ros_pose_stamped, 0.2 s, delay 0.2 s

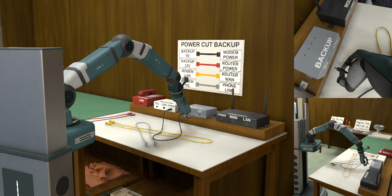R 754 -217 62, 65 37 -67, -29 -69 -66, 0, tips 17 35 106, 19 56 108, 7 45 63. Base. Camera -864 -817 453, 88 44 -17, 45 -89 -1
pose: {position: {x: 0.7536, y: -0.2169, z: 0.0624}, orientation: {x: -0.876, y: 0.258, z: -0.282, w: 0.294}}
gripper: {position: 0.0000}
thumb: {thumb_x: 0.0172, thumb_y: 0.0353, thumb_z: 0.1056}
index: {index_x: 0.0188, index_y: 0.0555, index_z: 0.1080}
middle: {middle_x: 0.0068, middle_y: 0.0451, middle_z: 0.0627}
base: {forward: 0.0000, left: 0.0000, turn_left: 0.000}

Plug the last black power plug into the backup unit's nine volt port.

pose: {position: {x: 0.7570, y: -0.2182, z: 0.0620}, orientation: {x: -0.875, y: 0.260, z: -0.282, w: 0.295}}
thumb: {thumb_x: 0.0182, thumb_y: 0.0423, thumb_z: 0.1024}
index: {index_x: 0.0200, index_y: 0.0491, index_z: 0.1045}
middle: {middle_x: 0.0067, middle_y: 0.0451, middle_z: 0.0626}
base: {forward: 0.0002, left: 0.0000, turn_left: -0.001}
